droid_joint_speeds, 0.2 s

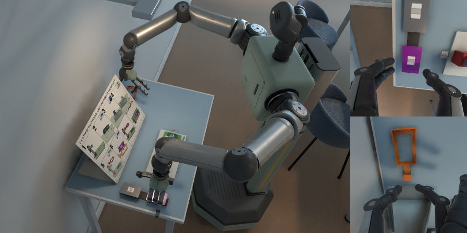R joints 99 33 -121 66 -62 24 -40, 658 -280 854, 3 16 -99, -97 23 1, 28, tips 0 -23 145, 23 102 129, 0 22 147, -23 101 131. L joints 110 42 -131 97 -63 8 -150, 552 316 847, 2 5 -100, -37 -93 -6, 62, tips 0 41 145, 23 -39 147, 0 -39 147, -23 -103 129. Torso joints 695. Base. Camera 641 858 2037, -14 -62 -78, -99 13 7

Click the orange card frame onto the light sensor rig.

[-0.22, -0.09, -0.01, -0.18, 0.15, -0.03, -0.02, 0.78, 0.000, 0.000, 0.000, 0.000, 0.000, 0.000, 0.000, 0.000, 0.000, 0.000, 0.000, 0.000, 0.00, 0.00, 0.00, 0.00, 0.00, 0.00, 0.00, 0.51, 0.000, 0.000, 0.000, 0.000, 0.000, 0.000, 0.000, 0.000, 0.000, 0.000, 0.000, 0.000, 0.000, 0.000, 0.000, 0.00]
